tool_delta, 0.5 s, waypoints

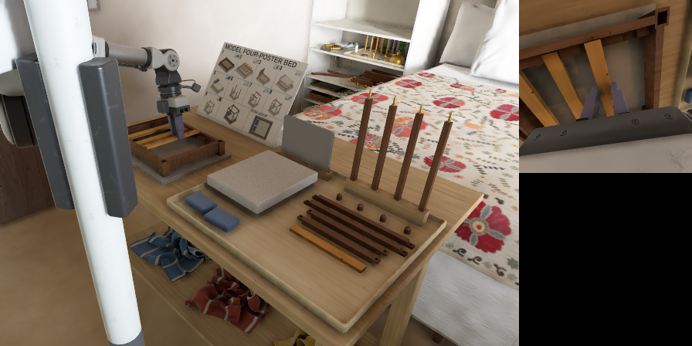R -230 502 1115, 14 98 -15, 70 -21 -68, 21. Base. Camera 571, 2 49 87, 100 -5 0

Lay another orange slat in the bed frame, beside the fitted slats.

R500495510509500500490 B500500500
